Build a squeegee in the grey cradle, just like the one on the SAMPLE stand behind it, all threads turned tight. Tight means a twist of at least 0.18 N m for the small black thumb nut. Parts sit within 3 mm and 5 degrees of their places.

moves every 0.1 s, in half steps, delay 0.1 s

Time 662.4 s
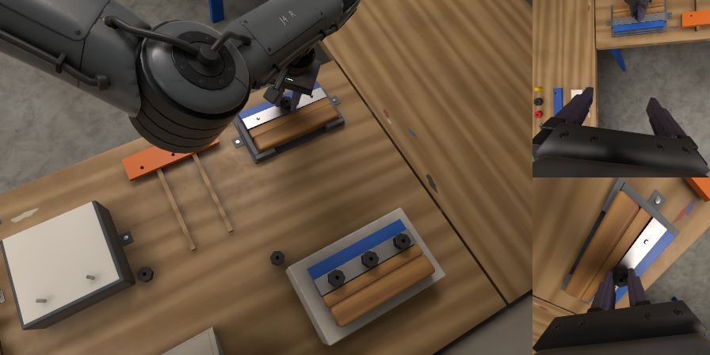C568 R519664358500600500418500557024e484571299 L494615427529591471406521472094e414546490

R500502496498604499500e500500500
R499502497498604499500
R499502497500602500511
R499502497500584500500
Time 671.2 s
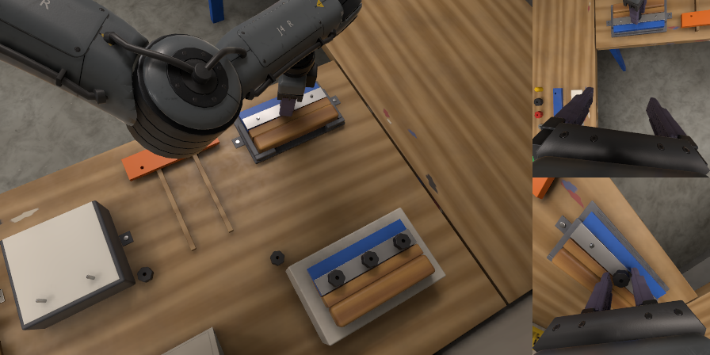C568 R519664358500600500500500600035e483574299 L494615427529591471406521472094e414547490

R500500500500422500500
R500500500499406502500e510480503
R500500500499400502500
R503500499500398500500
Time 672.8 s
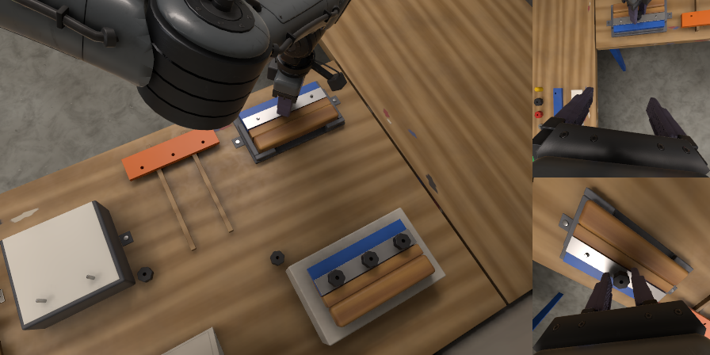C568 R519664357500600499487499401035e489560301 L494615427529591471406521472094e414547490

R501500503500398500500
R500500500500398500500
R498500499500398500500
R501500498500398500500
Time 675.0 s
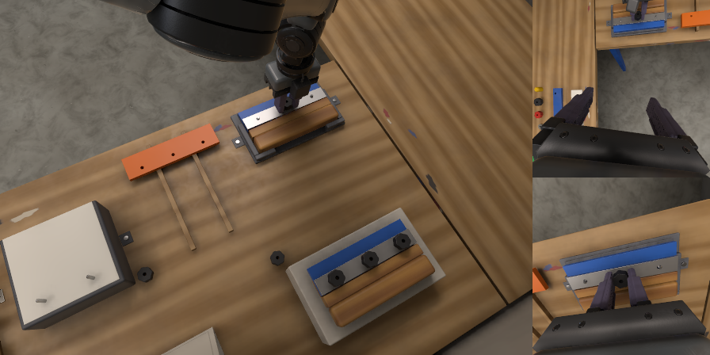C568 R519664358500600500597500526025e493549306 L494615427529591471406521472094e414546490

R502500501500602500500
R502500501500602500500
R502500501501602498500e496514491
R502500501501602498500
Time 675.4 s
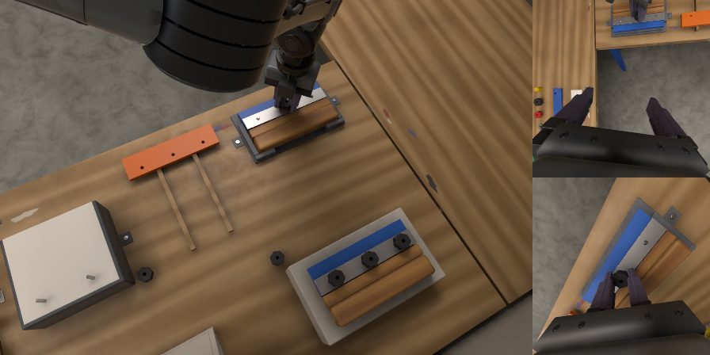C568 R519664358500600500587500451025e492553303 L494615427529591471406521472094e414546490

R502500501498602499500
R503500499498602499500
R503500499501602498500
R503500499501602498500
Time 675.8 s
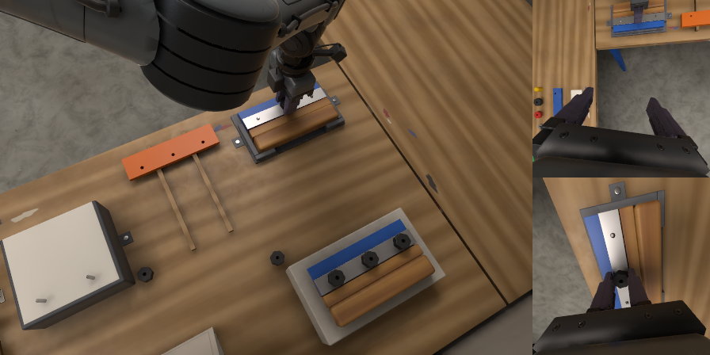C568 R518664358500600500518500402025e490558301 L494615427529591471406521472094e414547490

R503500499498602499500
R503500499498602499500
R503500499500602500500e495512497
R503500499500602500500
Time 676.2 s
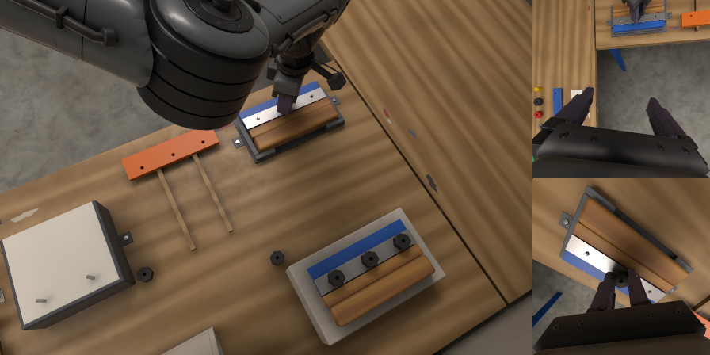C568 R519664358500600500452500412025e488562300 L494615427529591471406521472094e414546490

R503500499498602499500
R503500499498602499500
R503500499500602500500
R501500498500602500500
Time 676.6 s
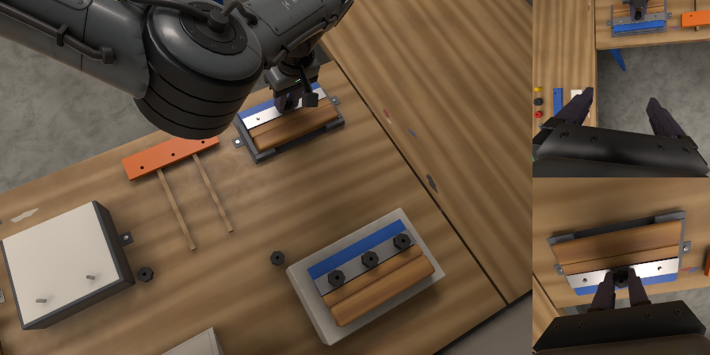C568 R519664358500600500402500481025e487566300 L494615427529591471406521472094e414546490

R501500498500602500500
R501500498498602499500e495512497
R501500498498602499500
R501500498501602498500
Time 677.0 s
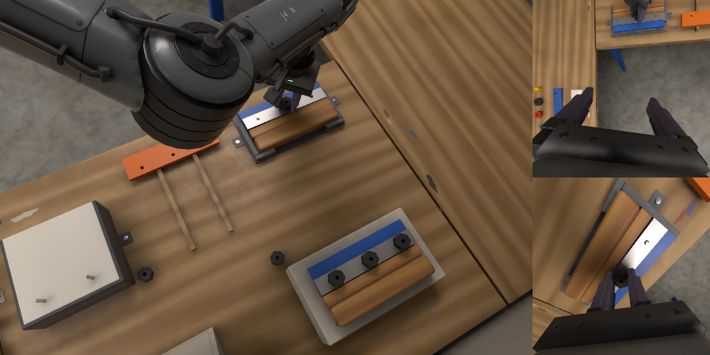C568 R519664358500600500412500547025e485569299 L494615427529591471406521472094e414547490

R501500498501602498500
R501500498500602500500
R501500498500598500510
R501500498500580500500
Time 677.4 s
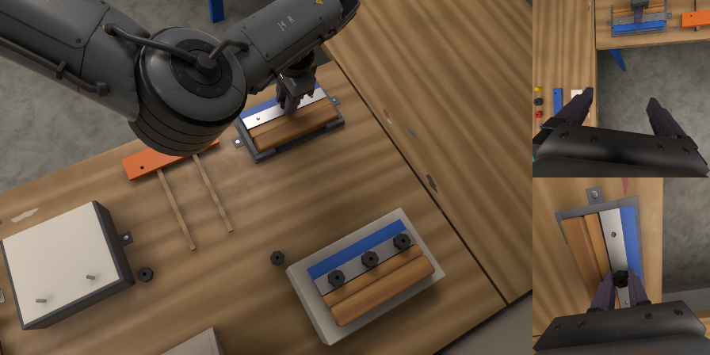C568 R519664358500600500479500598025e483573298 L494615427529591471406521472094e414547490

R501500498500558500500
R501500498500532500500
Re504494502
R499500502
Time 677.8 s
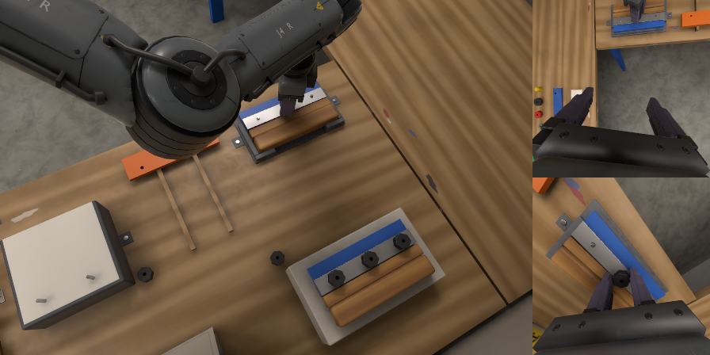C568 R519665357500600500507500600035e482574299 L494615427529591471406521472094e414547490

hold
hold
hold
hold
R500500500500474500500
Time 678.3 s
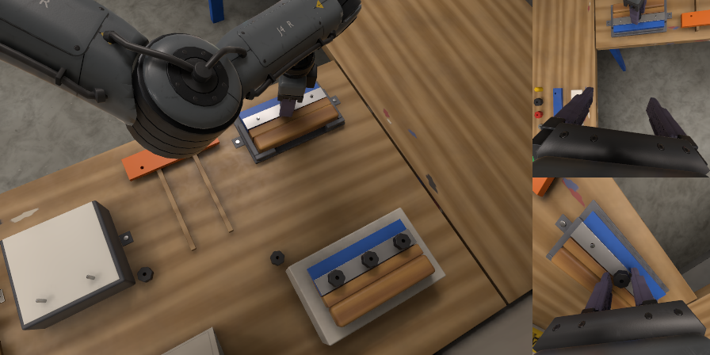C568 R519664358500600500506500600035e483573299 L494615427529591471406521472094e414547490

R500500500500446500500
R500500500500422500500
R500500500500406500500
R500500500499400502500
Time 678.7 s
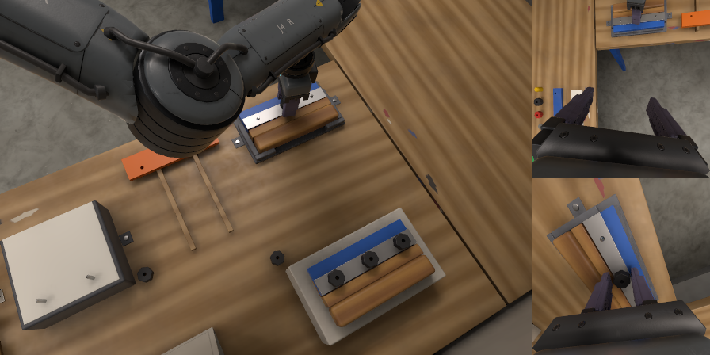C568 R519665358500600500461500592035e484571298 L494615427529591471406521472094e414547490

R500498500500398500500
R502500501500398500500
R500500500500398500500e512478504
R499500502500398500500
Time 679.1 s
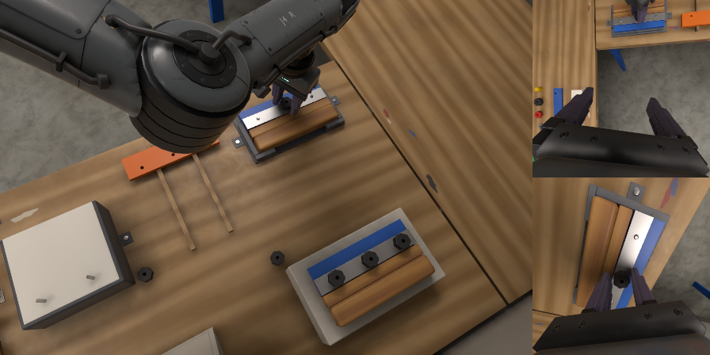C568 R519665358500600500408500539035e486568299 L494615427529591471406521472094e414547490

R500498500500398500500
R498500499499398502500
R500500500500398500500
R502500501500398500500
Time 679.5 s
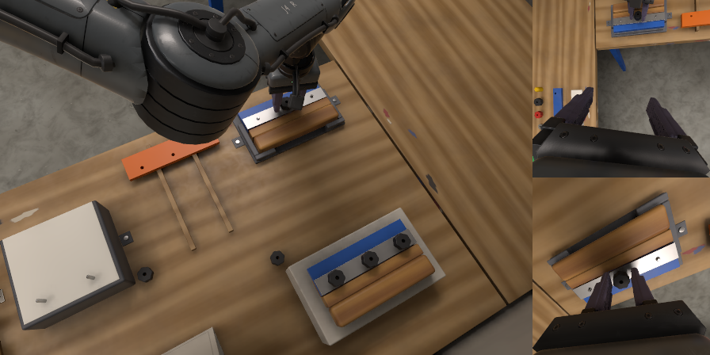C568 R519664358500600500411500454035e487564300 L494615427529591471406521472094e414547490

R501500498500398500500
R500500500500398500500
R500500500500398500500e510478507
R499500502500398500500
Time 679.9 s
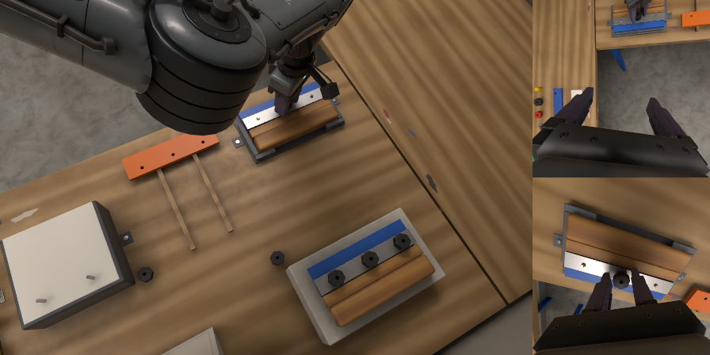C568 R519665357500600499461500408035e489560301 L494615427529591471406521472094e414547490

R500498500500398500500
R500500500500398500500
R500500500500398500500
R500500500500398500500
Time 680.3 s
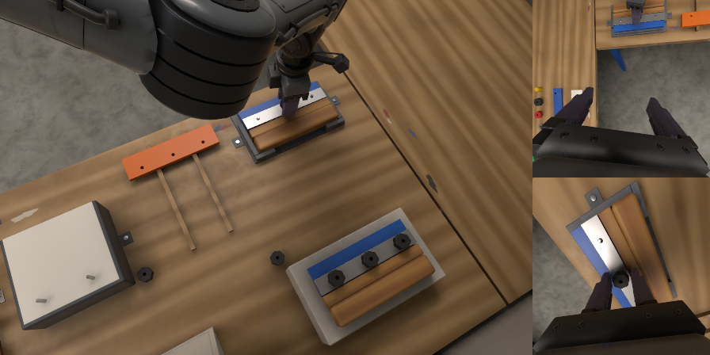C568 R519665358500600500546499411035e490557302 L494615427529591471406521472094e414547490

R500500500499398502500e508476511
R500500500499398502500
R502498501500398500500
R500500500500398500500
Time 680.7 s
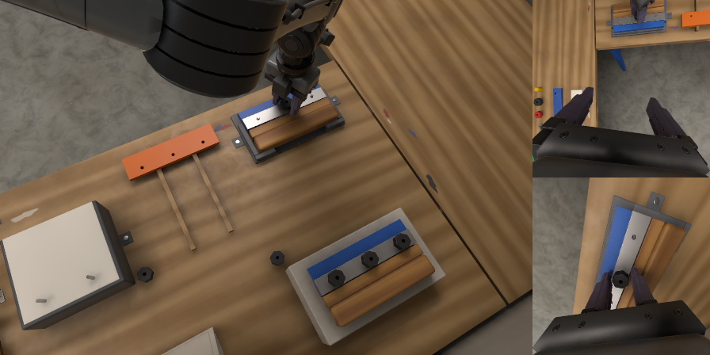C568 R519664358500600499592500460035e492552304 L494615427529591471406521472094e414547490

R498500499499398502500
R500500500502398501500
R502500501502402501465
R501500498500420500500e506478514
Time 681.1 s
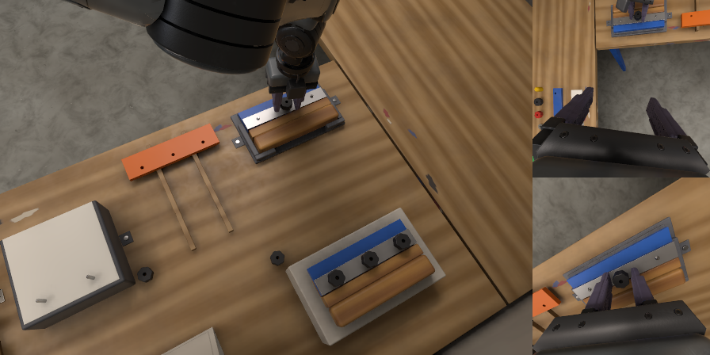C568 R519665358500600500593500536035e493548306 L494615427529591471406521472094e414547490

R499500502500444500500
R500500500500470500500
R500500500
hold
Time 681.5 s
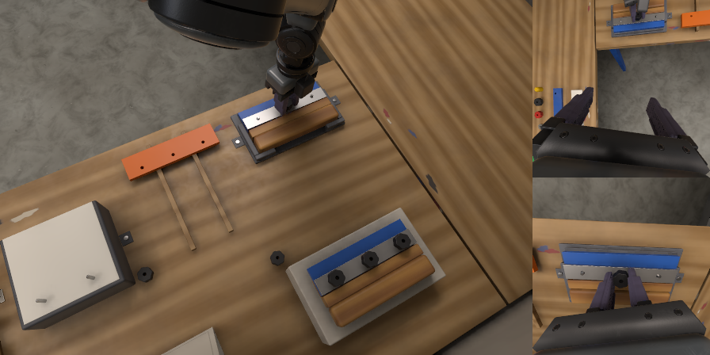C568 R519665358500600500575500566026e494545308 L494615427529591471406521472094e414547490

hold
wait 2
R500500500500528500500
R500500500500558500500
R500500500500582500500
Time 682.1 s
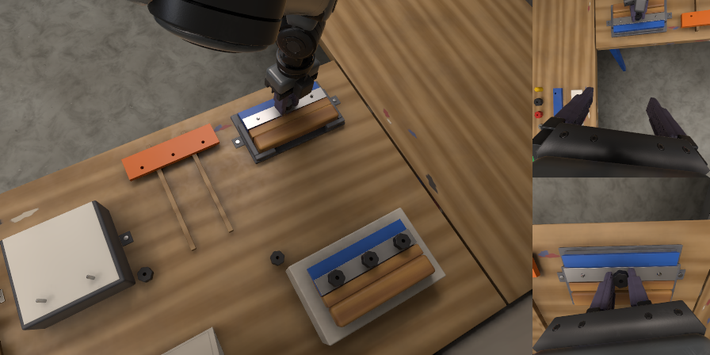C568 R519665358500600500587500549026e494547307 L494615427529591471406521472094e414547490

R500500500500600500500
R502500501500608500500
R502500501500608500500
R502500501500608500500
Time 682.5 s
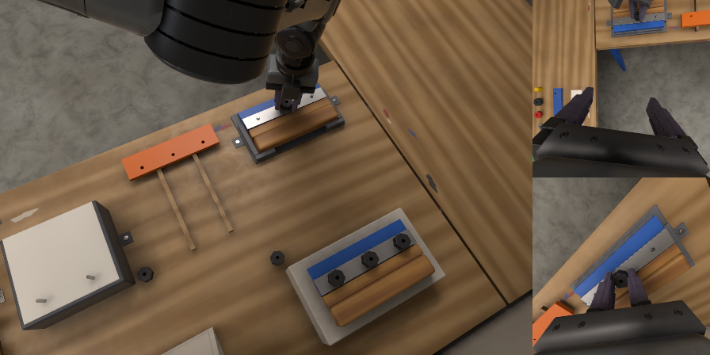C568 R519665358500600500596500472026e492552304 L494615427529591471406521472094e414546490

R502500501500608500500
R502500501500610500500e496516496
R502500501500610500500
R503500499498608499500
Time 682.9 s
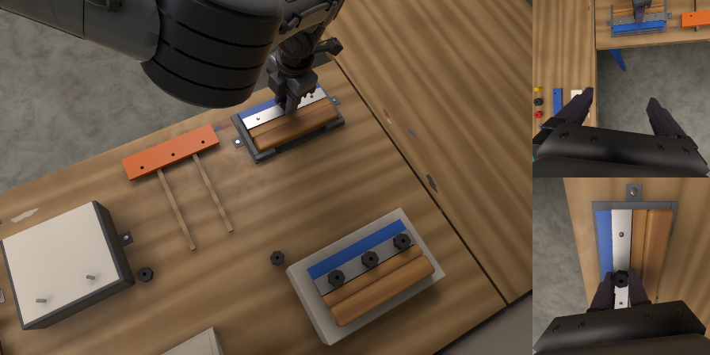C568 R518665358500600500544500410026e491556302 L494615427529591471406521472094e414547490

R503500499498608499500
R503500499498610499500
R503500499498610499500
R503500499498608499500
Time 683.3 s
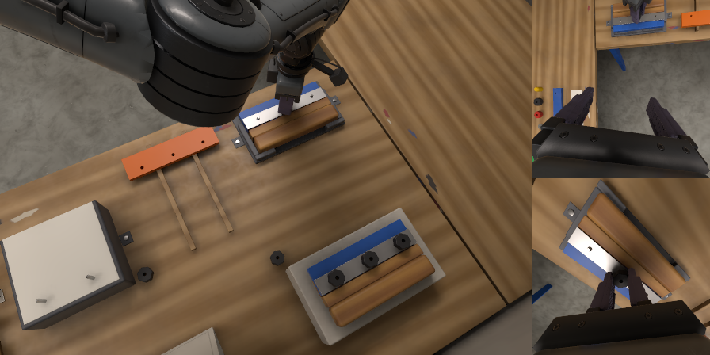C568 R518665358500600500463500407026e489561300 L494615427529591471406521472094e414547490

R503500499498608499500
R503500499498608499500e494514499
R504500497498608499500
R504500497498608499500
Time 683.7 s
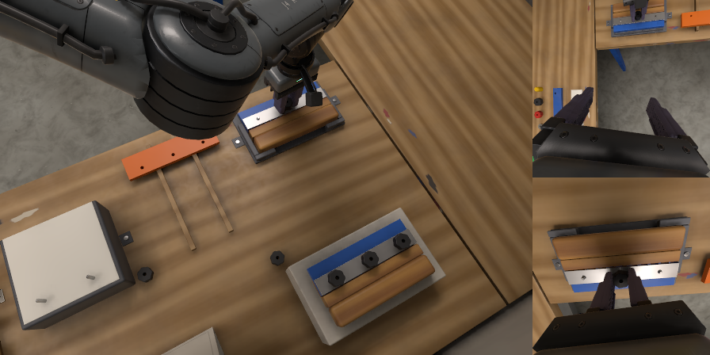C568 R519665358500600500407500464026e487565300 L494615427529591471406521472094e414546490

R502500496498610499500
R502500496501610498500
R501500498501608498500
R501500498498608499500e494512499
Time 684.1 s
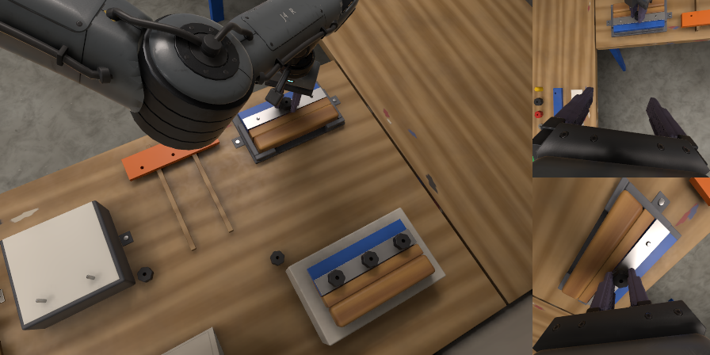C568 R519665358500600500410500545026e485569299 L494615427529591471406521472094e414546490

R501500498498610499500
R501500498500610500500
R501500498500604500510
R501500498500584500509
